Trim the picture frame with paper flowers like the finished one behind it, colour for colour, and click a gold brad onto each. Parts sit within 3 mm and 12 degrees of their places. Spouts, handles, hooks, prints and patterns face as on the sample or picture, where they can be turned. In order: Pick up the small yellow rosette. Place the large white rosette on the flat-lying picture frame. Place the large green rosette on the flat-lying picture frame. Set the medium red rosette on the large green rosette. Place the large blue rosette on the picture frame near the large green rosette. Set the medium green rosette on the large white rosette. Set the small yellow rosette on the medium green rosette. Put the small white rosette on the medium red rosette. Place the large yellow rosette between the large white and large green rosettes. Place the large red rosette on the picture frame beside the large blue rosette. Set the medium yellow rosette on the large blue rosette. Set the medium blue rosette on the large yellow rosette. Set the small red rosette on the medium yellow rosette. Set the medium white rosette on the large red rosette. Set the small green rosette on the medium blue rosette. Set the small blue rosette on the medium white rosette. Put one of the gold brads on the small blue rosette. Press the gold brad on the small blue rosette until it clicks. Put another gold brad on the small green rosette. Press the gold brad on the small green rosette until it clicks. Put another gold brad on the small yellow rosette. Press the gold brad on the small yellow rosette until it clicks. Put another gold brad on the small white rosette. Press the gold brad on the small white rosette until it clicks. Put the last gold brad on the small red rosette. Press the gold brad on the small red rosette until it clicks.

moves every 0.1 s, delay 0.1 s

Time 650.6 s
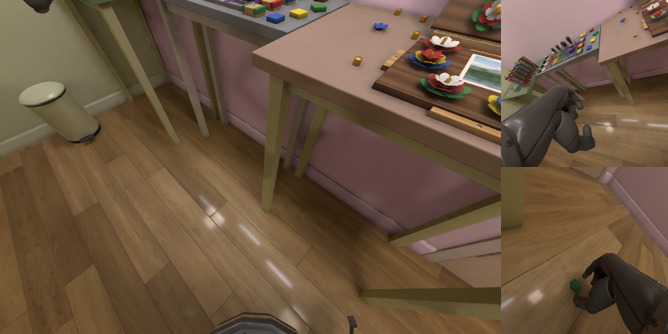C555 R590742198497600501591503459023t515520625i515573626m507543574r490540566l479539560e583618208 L457509287500600499476500403020t516478607i517429608m506456574r490459566l479461560e392512261 E503526

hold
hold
R502503502
R504507503500501499500
R504509503
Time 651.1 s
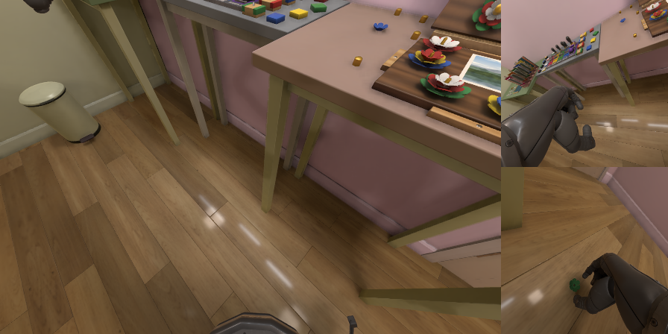C555 R590743199497600501591503458023t515520625i515573626m507543574r490540566l479539560e580619207 L457509287500600499476500403020t516478607i517429608m506456574r490459566l479461560e392512261 E503526

R504509502500500499500
R502509502
R500507501t500503500i500495500
R500504500t500506500i500493500
R501501501
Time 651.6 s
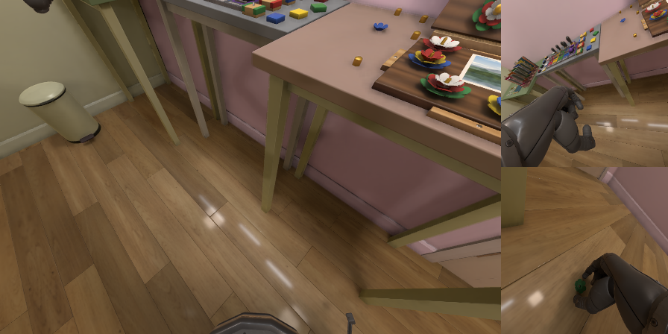C555 R592747200498600501591502458021t515521625i515571626m507543574r490540566l479539560e569622205 L457509287500600499476500403020t516478607i517429608m506456574r490459566l479461560e392512261 E503526

Rt500505500
R499501502t500503499i501494499m500500499r500500499l500500499
Rm500500498r500500498l500500498
Rt500501500i501498499m500500501r501500500l500499500
Rt499500500i501497499r500500501l500500501
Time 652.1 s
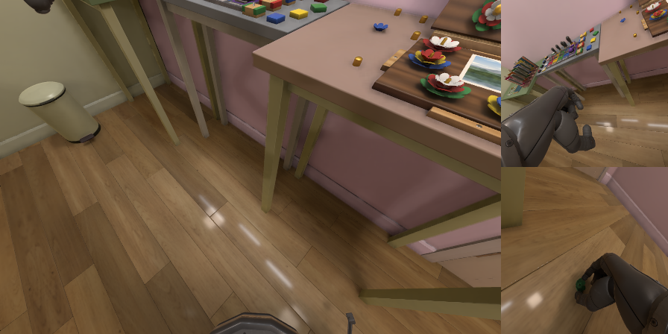C555 R593748200499600500591501458014t515527624i515567626m507543573r490540565l479539558e568623204 L457510287500600499476500403020t516478607i517429608m506456574r490459566l479461560e392513261 E503526

Rt500502500i501495499m499500500r500500499l501500500
Rm500500498l500501498
Rm500500497r500500497
hold
Rm500500498l500500499
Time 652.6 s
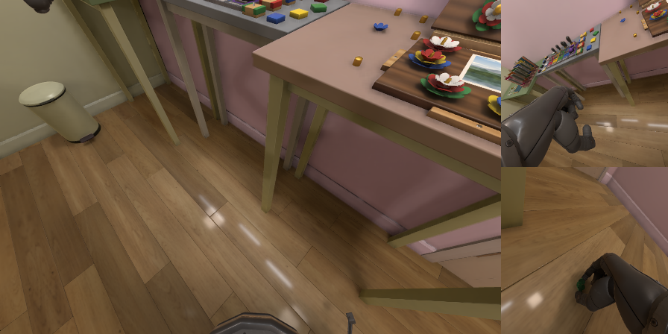C555 R593748200499600500591501458013t515528624i515567625m507543572r490540564l479540557e568623205 L457509287500600499476500403020t516478607i517429608m506456574r490459566l479461560e392512261 E503526

hold
R499500501t500501500i500498500
R500500500t500501500i500499500m500500501
R501499500t500499500i500501500l500500501
R501499502t500498500i500503500
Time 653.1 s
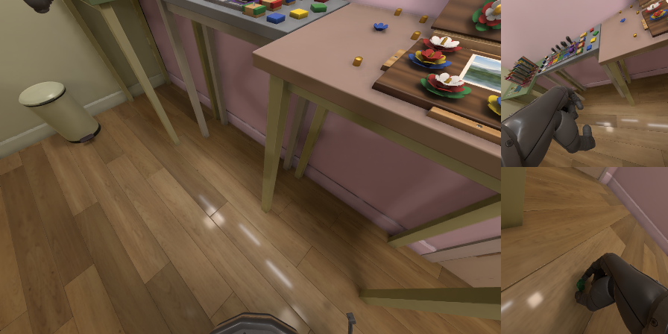C555 R593748200499600501591502458013t515527624i515567625m507543571r490540563l478540557e569623205 L457509287500600499476500403020t516478607i517429608m506456574r490459566l479461560e392513261 E503526

R502499503
hold
R501499502
Ri500501500
Rt500502500i500499500m500500503r500500503l501499502
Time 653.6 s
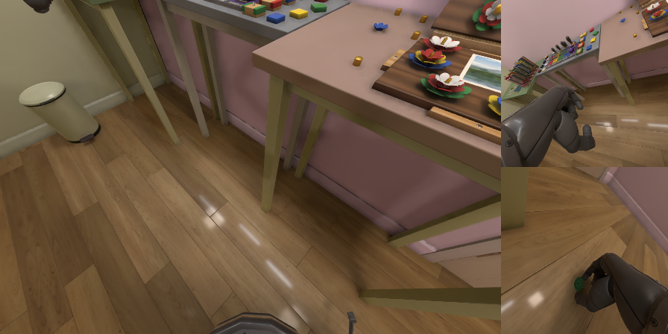C555 R593748201498600501591502458016t515525624i515569625m507543572r490540563l478540558e569622205 L457509287500600499476500403020t516478607i517429608m506456574r490459566l479461560e392512261 E503526

R500499500t500503500i500497500m500500501r500500502l501500501
Rm500500499r500501500l501500499
Rt500502500
Rt500502500i500498500m500500498r500500498
Rt500499500i500499500m499500502r500500502l500500502
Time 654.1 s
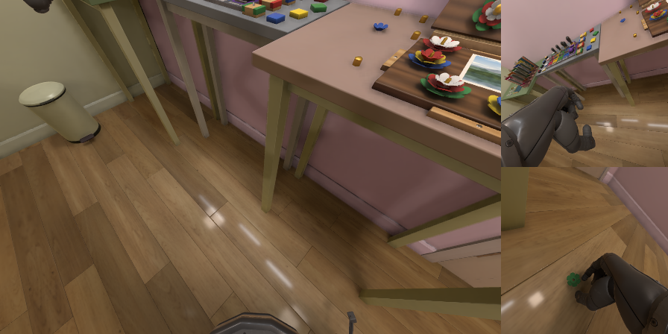C555 R593747201498600501591502458011t515529624i515567625m507543571r490541564l479539557e569622205 L457509287500600499476500403020t516478607i517429608m506456574r490459566l479461560e392512261 E503526

Rl500500502
Rm500500502
Rm500501502r500500501
Ri500499500
hold
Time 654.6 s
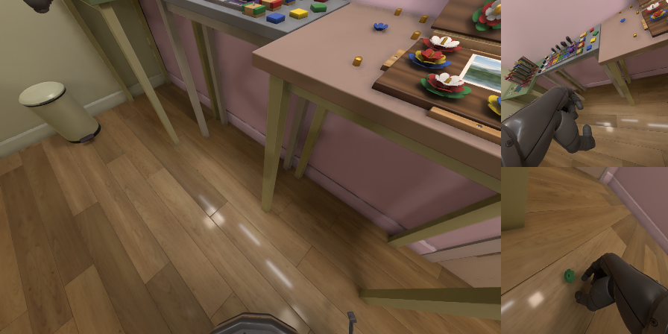C555 R593747201498600501591502458013t515527624i515566625m506543574r490541566l479539559e569622205 L457509287500600499476500403020t516478607i517429608m506456574r490459566l479461560e392512261 E503526

hold
hold
Ri500499500
hold
hold
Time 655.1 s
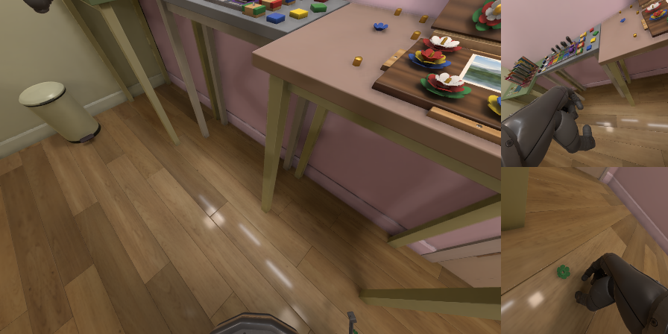C555 R593747201498600501591502458013t515527624i515566626m506544574r490541566l479539559e569622205 L457509287500600499476500403020t516478607i517429608m506456574r490459566l479461560e392512261 E503526

hold
hold
hold
hold
hold
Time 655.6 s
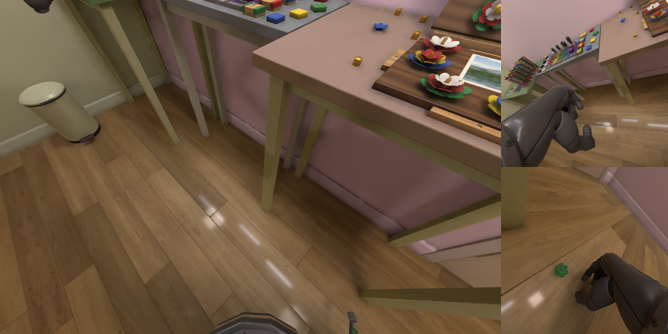C555 R593747201498600501591502458013t515527624i515566626m506544574r490541566l479539559e570622205 L457509287500600499476500403020t516478607i517429608m506456574r490459566l479461560e392512261 E503526

hold
hold
Ri500498499
hold
Ri500499500
Ri500501500
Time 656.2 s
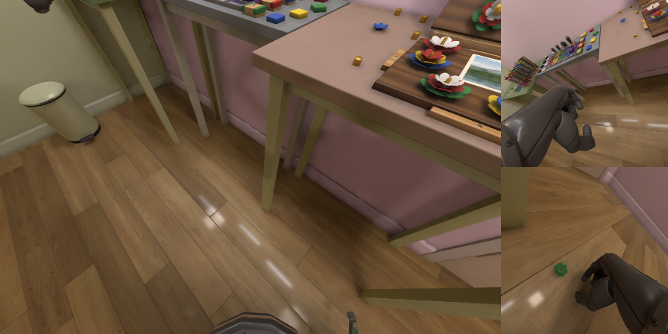C555 R593748201498600501591502458012t515527624i515564625m506544574r490541566l479539559e569622205 L457509287500600499476500403020t516478607i517429608m506456574r490459566l479461560e392512261 E503526

hold
Ri500501500
hold
hold
hold
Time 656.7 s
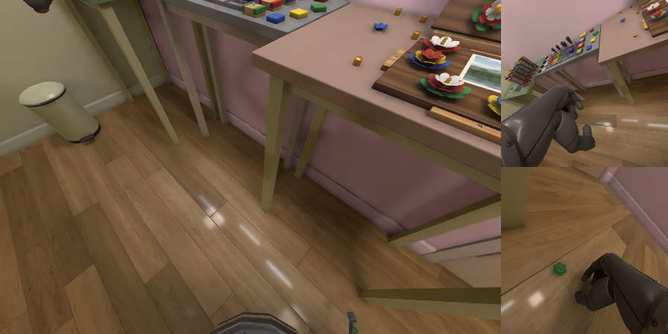C555 R593748201498600501591502458013t515527624i515566625m506544575r490541566l479539559e569622205 L457509287500600499476500403020t516478607i517429608m506456574r490459566l479461560e392512261 E503526

hold
hold
hold
hold
hold
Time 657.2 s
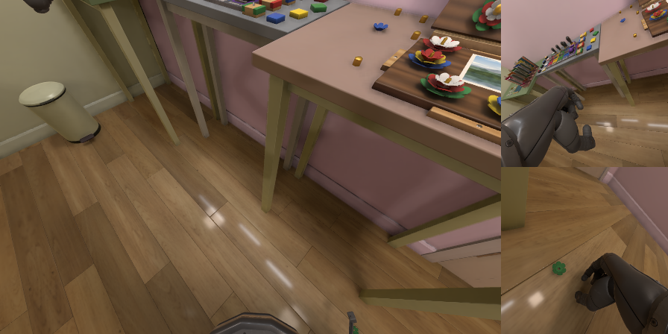C555 R593748201498600501591502458013t515527624i515566625m506544575r490541566l479539559e569622205 L457509287500600499476500403020t516478607i517429608m506456574r490459566l479461560e392512261 E503526

hold
hold
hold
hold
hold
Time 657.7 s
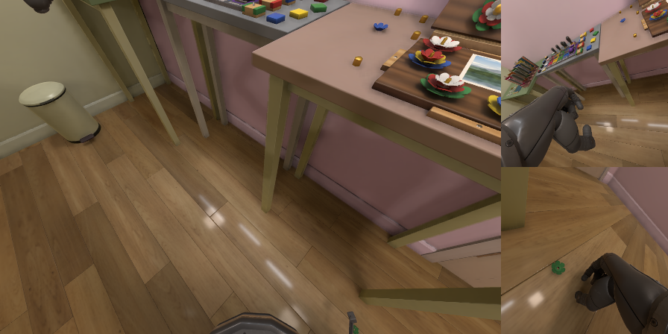C555 R593748201498600501591502458013t515527624i515566625m506544575r490541566l479539559e569622205 L457509287500600499476500403020t516478607i517429608m506456574r490459566l479461560e392512261 E503526

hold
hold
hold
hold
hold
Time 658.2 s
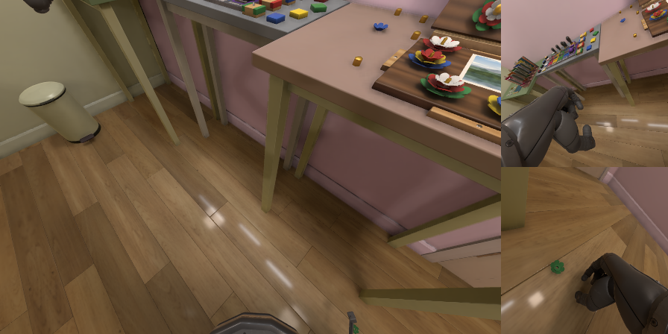C555 R593748201498600501591502458013t515527624i515566625m506544575r490541566l479539559e569622205 L457509287500600499476500403020t516478607i517429608m506456574r490459566l479461560e392512261 E503526

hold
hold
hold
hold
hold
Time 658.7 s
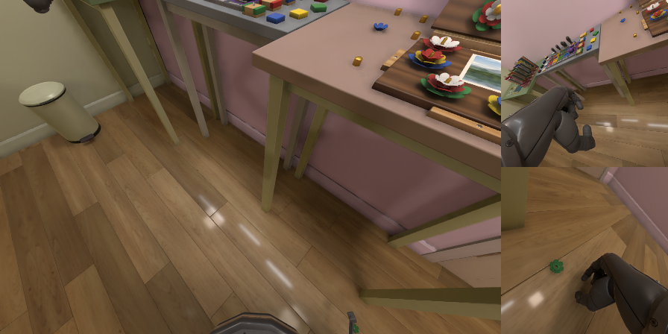C555 R593748201498600501591502458013t515527624i515566625m506544575r490541566l479539559e569622205 L457509287500600499476500403020t516478607i517429608m506456574r490459566l479461560e392512261 E503526

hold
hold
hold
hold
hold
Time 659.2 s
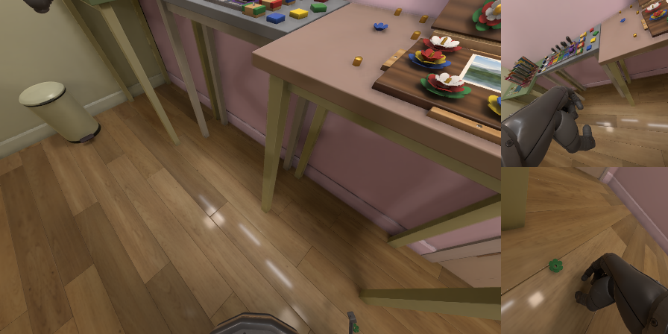C555 R593748201498600501591502458013t515527624i515566625m506544575r490541566l479539559e569622205 L457509287500600499476500403020t516478607i517429608m506456574r490459566l479461560e392512261 E503526

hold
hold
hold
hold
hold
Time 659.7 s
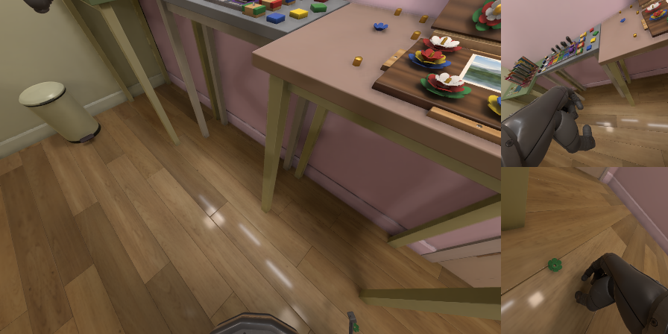C555 R593748201498600501591502458013t515527624i515566625m506544575r490541566l479539559e569622205 L457509287500600499476500403020t516478607i517429608m506456574r490459566l479461560e392512261 E503526

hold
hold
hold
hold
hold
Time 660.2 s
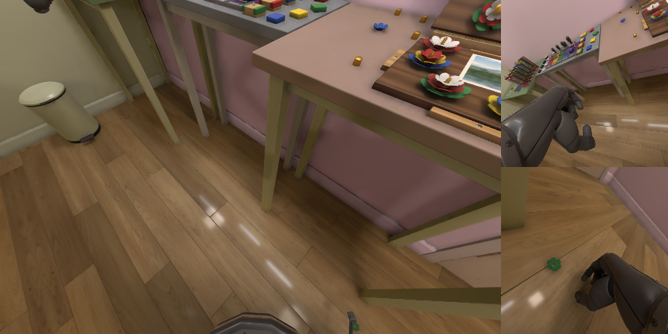C555 R593748201498600501591502458013t515527624i515566625m506544575r490541566l479539559e569622205 L457509287500600499476500403020t516478607i517429608m506456574r490459566l479461560e392512261 E503526

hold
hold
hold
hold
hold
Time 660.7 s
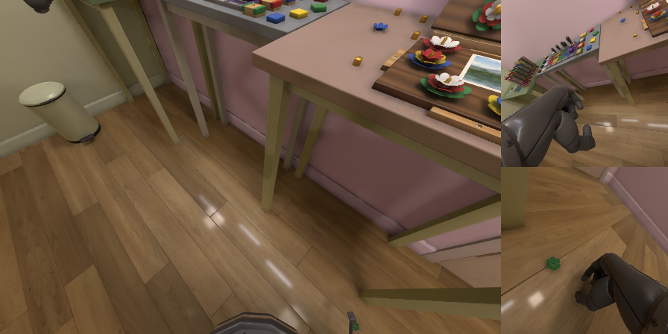C555 R593748201498600501591502458013t515527624i515566625m506544575r490541566l479539559e569622205 L457509287500600499476500403020t516478607i517429608m506456574r490459566l479461560e392512261 E503526

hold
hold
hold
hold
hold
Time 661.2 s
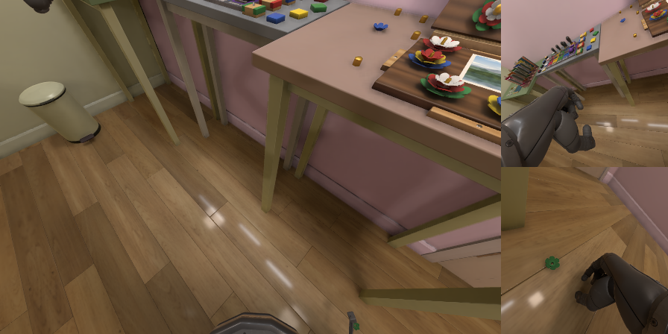C555 R593748201498600501591502458013t515527624i515566625m506544575r490541566l479539559e569622205 L457509287500600499476500403020t516478607i517429608m506456574r490459566l479461560e392512261 E503526

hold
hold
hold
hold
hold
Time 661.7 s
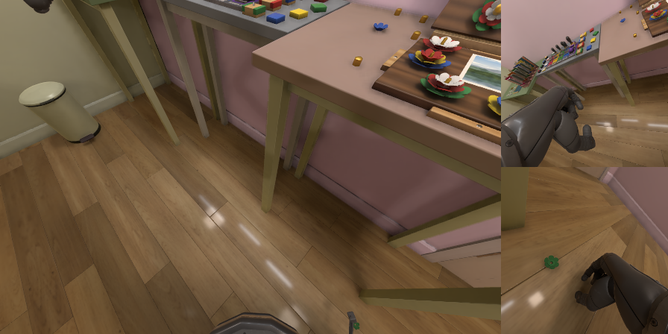C555 R593748201498600501591502458013t515527624i515566625m506544575r490541566l479539559e569622205 L457509287500600499476500403020t516478607i517429608m506456574r490459566l479461560e392512261 E503526

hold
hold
Rt500499500i500501500
R500496500t500493500i500507500
R500492499
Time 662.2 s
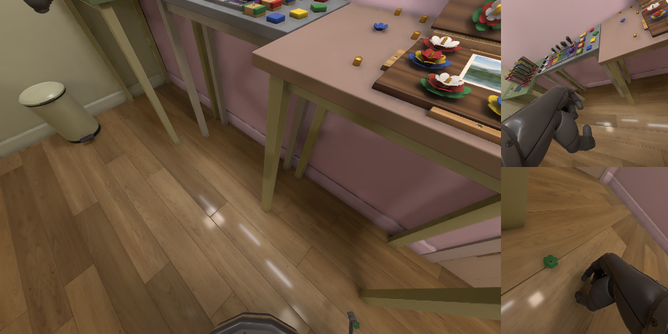C555 R593747201498600501591502458014t515527624i516566625m506544575r490541566l479539559e571622205 L457509287500600499476500403020t516478607i517429608m506456574r490459566l479461560e392512261 E503526

R499488497500501500500
R496485493500503500500
R496487493500503499500
R497492494500502499500
R498497496
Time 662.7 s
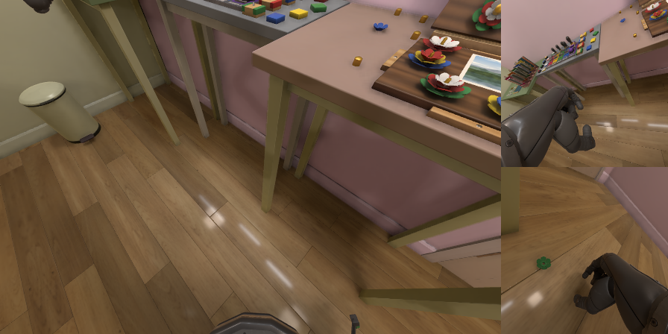C555 R592742198499600501589501455023t515521624i516573625m506544575r490541566l479539559e583618208 L457509287500600499476500403020t516478607i517429608m506456574r490459566l479461560e392512261 E503526

R499499497500501500500
hold
hold
hold
hold
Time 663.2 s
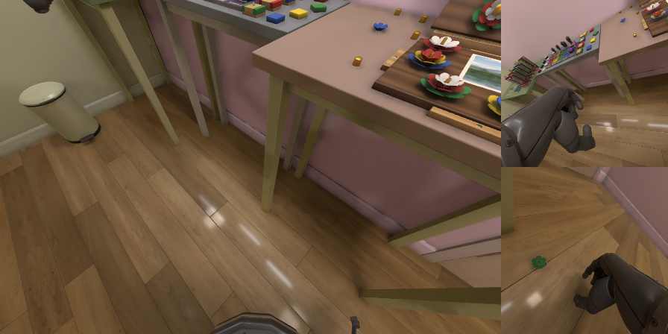C555 R592742197499600501589501454023t515521624i516573625m506544575r490541566l479539559e583618207 L457509287500600499476500403020t516478607i517429608m506456574r490459566l479461560e392512261 E503526

hold
B501499502
B503490512
B508475528
B513461544
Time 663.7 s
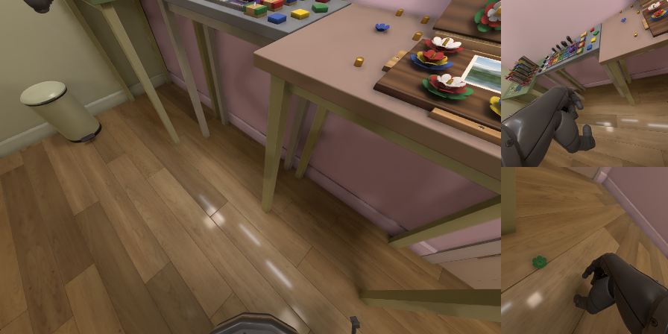C555 R593741200500600501590501456023t515521624i516573625m506544575r490541566l479539559e586619211 L456510286501600499478500402020t516478607i517429608m506456574r490459566l479461560e393513258 E503526

B517454552
B516456550
B512466539
B507481523
hold
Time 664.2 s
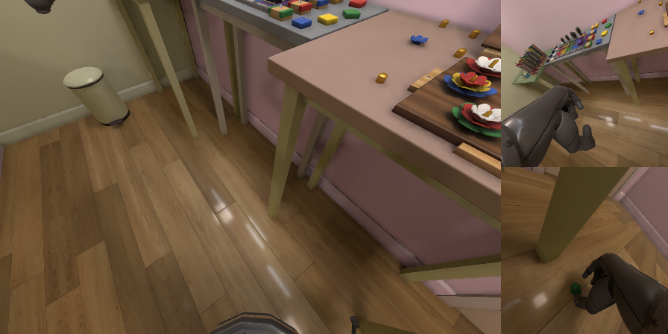C556 R595744201499600501590501456023t515521624i516573625m506544575r490541566l479539559e587620212 L460511288500600499478499402020t516478607i517429608m506456574r490459566l479461560e394514260 E503526

R500497500
L498499499
hold
hold
hold
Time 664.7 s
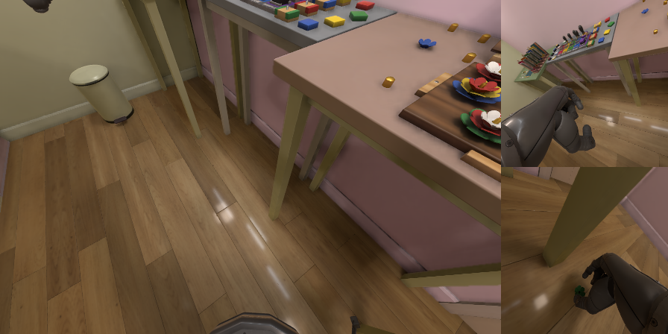C555 R590743200499600501589501454023t515521624i516573625m506544575r490541566l479539559e581620210 L455511289500600500476500403020t516478607i517429608m506456574r490459566l479461560e390514264 E503526

hold
hold
hold
hold
hold
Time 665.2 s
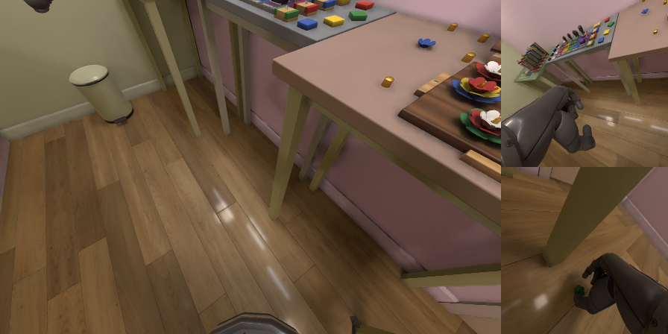C555 R589743200499600501589501454023t515521624i516573625m506544575r490541566l479539559e581620210 L455511289500600499476500403020t516478607i517429608m506456574r490459566l479461560e390514264 E503526

hold
hold
hold
R499502498
R497505497
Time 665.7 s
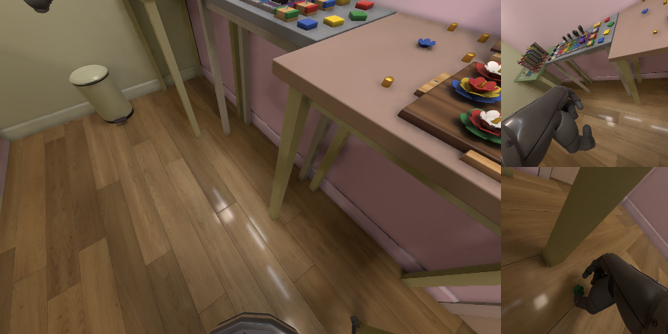C555 R589744200499600501589501454023t515521624i516573625m506544575r490541566l479539559e580621210 L455511289500600499476500403020t516478607i517429608m506456574r490459566l479461560e390514264 E503526

R496508497499499499500
R498509498
R498509499
R500507499t500503500i499499500
R500504500t500505500i499496500
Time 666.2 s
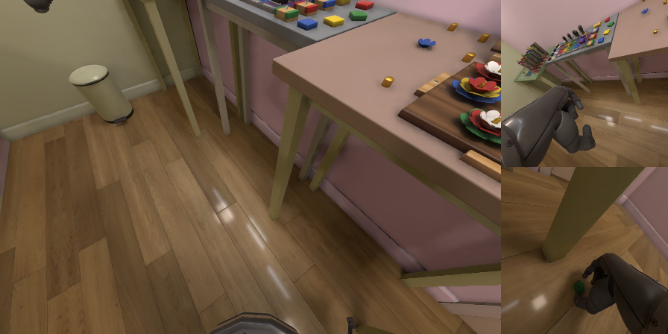C555 R588748199500600500589500455023t515521624i516573625m506544575r490541566l479539559e569624207 L455511289500600499476500403020t516478607i517429608m506456574r490459566l479461560e390514264 E503526

R501502500t500505500
Rt500504500i500496500
R501499501t500499500i500499500
Rt500502500i500497500m500500498r500500499l500500499
Rt500501500i500498500m500499500r500499500l500500501
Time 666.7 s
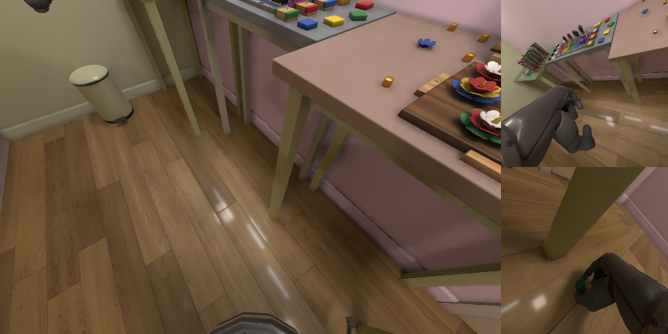C555 R589749199500600500589500455016t515525624i515569625m506544574r490541566l479539559e566625206 L455511289500600499476500403020t516478607i517429608m506456574r490459566l479461560e390514264 E503526

Rt500503500i500498500m500499500l501500500
Rt500503500i500497500m500500499r500500499l500500499
Rt500501500i500499500m500501500r499500500l500499500
R500500500t500502499i500497499m500500499r500500499l500500499
Rt500503499i500496499m500500499r500500498l500500499
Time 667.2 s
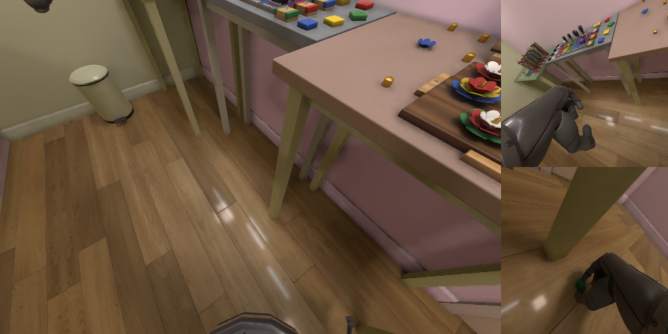C555 R589749199500600500589500455013t515528624i515567626m506544573r490540565l479539559e566625206 L455511289500600499476500403020t516478607i517429608m506456574r490459566l479461560e390514264 E503526

Rm500500498l500501498
Rm500500498r500501498
hold
R500498500
hold
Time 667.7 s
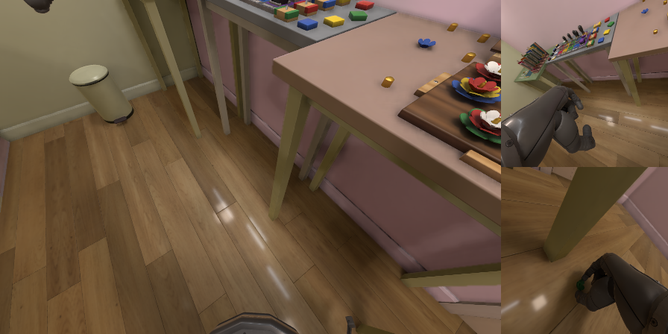C555 R589749199500600500589500455011t515528624i515565625m506543571r490541563l478540557e566625206 L455511289500600499476500403020t516478607i517429608m506456574r490459566l479461560e390514264 E503526

hold
R500497500
R500496500
R500496500i500499500m500500499l501500499
R500495500
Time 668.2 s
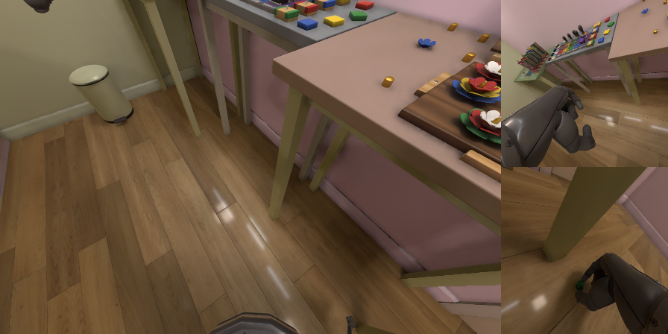C555 R588748199500600500589500455010t515529624i515565625m506543571r490541563l478540557e570624207 L455511289500600499476500403020t516478607i517429608m506456574r490459566l479461560e390514264 E503526

R501493501
R501491501
R500488500
R500486499
R500486500
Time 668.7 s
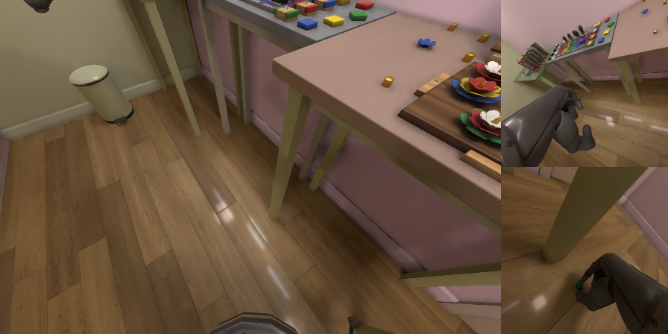C555 R589744199500600500589500455010t515529624i515565625m506543570r490541563l479540556e580620210 L455511289500600499476500403020t516478607i517429608m506456574r490459566l479461560e390514264 E503526

R500487500m500500501
R500488499
R500490500
R500494500t499501500l500500501
hold
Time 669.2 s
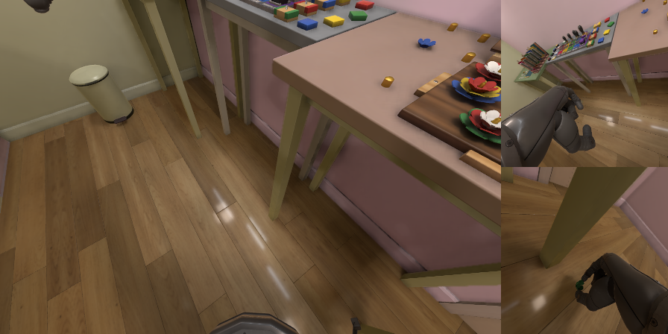C555 R588738199500600500589500455010t515529624i515565625m506543571r490541563l479540556e587617211 L455511289500600499476500403020t516478607i517429608m506456574r490459566l479461560e390514264 E503526

Rt500501500
Ri500499500
Rr500500501
R500499500m500500501
Rt500501500
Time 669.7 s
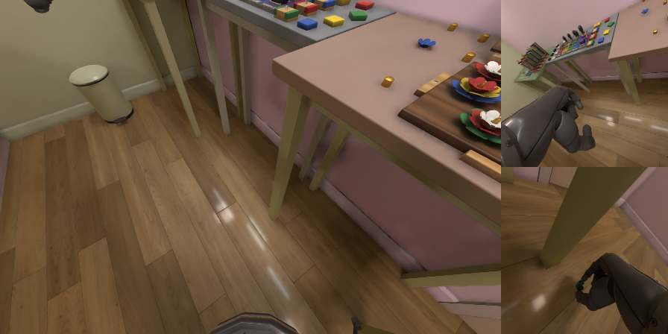C555 R589738199500600500589500455011t515529624i515565625m506543571r490541563l479540557e587617211 L455511289500600499476500403020t516478607i517429608m506456574r490459566l479461560e390514264 E503526

Ri500499500l500500501 B500502496
Rt501500500m500500501r500500501 B502506485
B504511469
Ri500499500 B505517454
Rt499501500 B507521442
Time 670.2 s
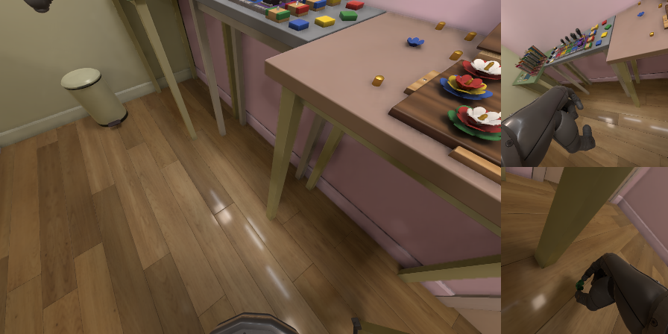C555 R589737195500600500587500451012t516528624i515566626m507543572r490541564l478540558e588616206 L459510291500600500471500404020t516478607i517429608m506456574r490459566l479461560e394514271 E503526

B508524434
B509525430
Rt500501500m500500501 B509525431
B508523435
Rt501501500 B507520444
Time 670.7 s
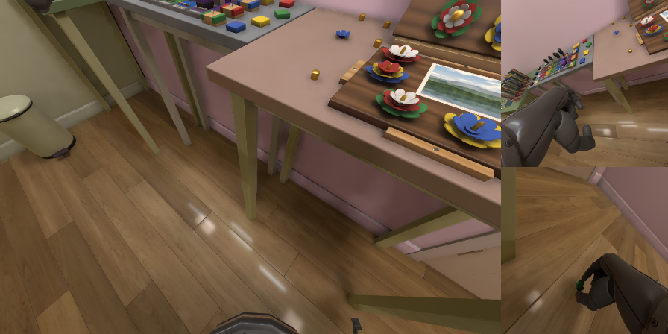C556 R586738192500600500586500449012t515528624i515566626m507543573r490541564l478540558e585617202 L458511291500600499470500405020t516478607i517429608m506456574r490459566l479461560e393514271 E503526

B505516456
B503510472
B501505487
hold
hold
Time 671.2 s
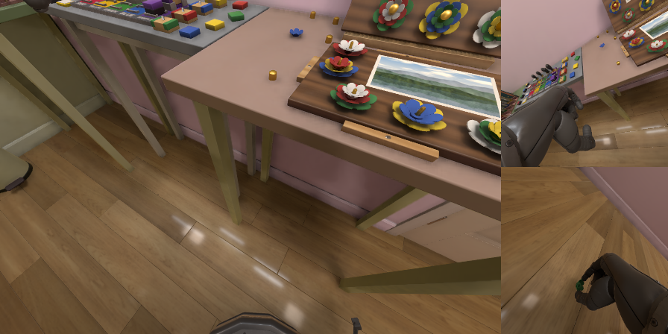C555 R593738201500600500590500456011t515528625i515566626m507543573r490541564l478540558e592617213 L458511290500600499477499403020t516478607i517429608m506456574r490459566l479461560e393514263 E503526

hold
hold
R500499500 L500498499
R500494503501500500500e499495498 L500492497501500500500e499494497
R501486506e496485495 L500483495e500485494
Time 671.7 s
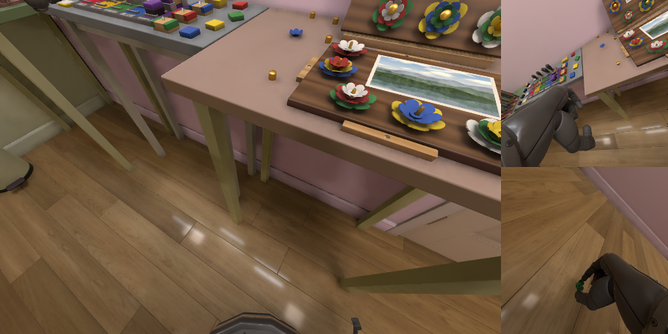C555 R593737202500600500590500456011t515528625i515566626m507543573r490541564l478540558e592617213 L458510290500600500477500403020t516478607i517429608m506456574r490459566l479461560e393513263 E503526

R501478506501500500500e492476492 L500473494502500500500e501478492
R500473503501500500500e493471491 L500470495e504477495
R499472500e494471490 L500471498e505479496
R500475499e492474491 L500476500e504482497
R500477498e489475492 L500479501e503483496
